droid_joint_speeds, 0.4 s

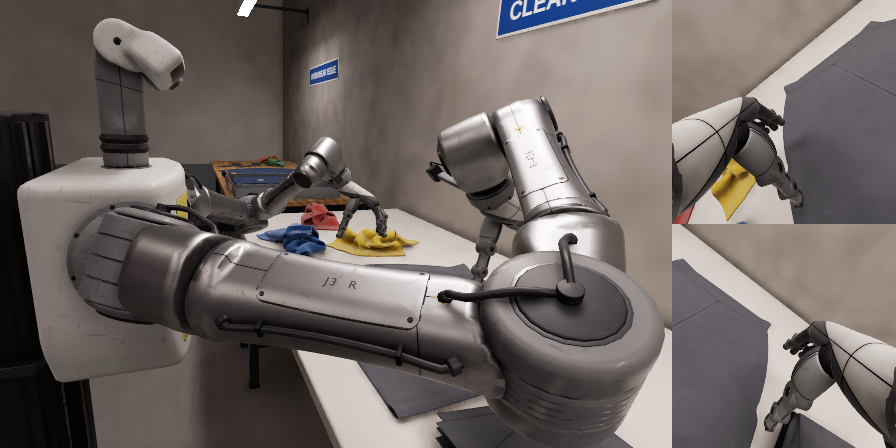R joints 72 62 -39 107 -114 94 -127, 614 -204 991, -1 1 -100, 100 0 -1, 104, tips 9 -10 133, 25 112 135, 7 113 135, -11 113 131. L joints 41 58 -19 135 54 -104 59, 573 278 937, -1 1 -100, -100 0 1, 104, tips 9 10 133, 25 -112 135, 7 -113 135, -11 -113 131. Torso joints 574. Base. Camera 146 -690 1227, 33 91 -24, 94 -33 3

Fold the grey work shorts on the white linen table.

[-0.02, 0.02, 0.01, -0.01, 0.01, -0.02, -0.02, 0.00, 0.000, 0.000, 0.000, 0.000, 0.000, 0.000, 0.000, 0.000, 0.000, 0.000, 0.000, 0.000, 0.03, -0.02, -0.03, -0.01, -0.01, -0.02, 0.01, 0.00, 0.000, 0.000, 0.000, 0.000, 0.000, 0.000, 0.000, 0.000, 0.000, 0.000, 0.000, 0.000, 0.000, 0.001, -0.002, 0.001]
